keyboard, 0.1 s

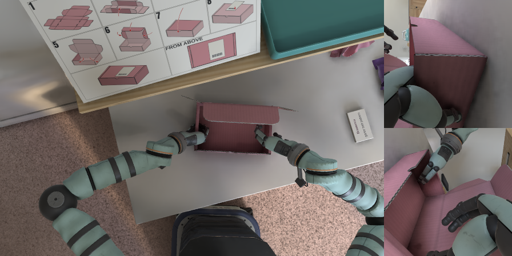R 221 1067 86, -7 84 54, -94 -23 24, 40, tips 13 13 104, 18 65 105, 3 65 105. L 15 1161 113, 6 81 58, -100 5 4, 3, tips 12 -31 104, 18 -46 105, 7 -47 105. Base. Camera 1184, 0 100 9, 100 0 0

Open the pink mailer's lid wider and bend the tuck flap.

R> a4 r2 k1 e3 j3 L> x3
